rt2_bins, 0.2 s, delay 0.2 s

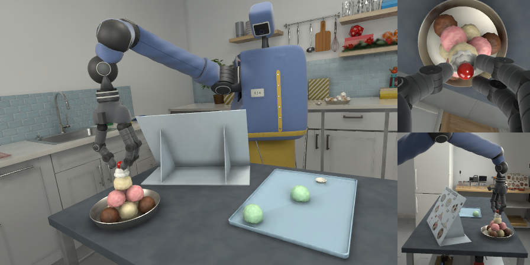R 841 -448 166, -1 0 -100, 0 100 0, 25, tips 0 -25 177, 15 23 178, -15 22 178. Camera 1425 -34 371, -94 -26 -20, -25 96 -9

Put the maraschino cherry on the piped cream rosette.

0 128 128 129 128 128 128 212 128 128 128 128 128 128 128 128 128
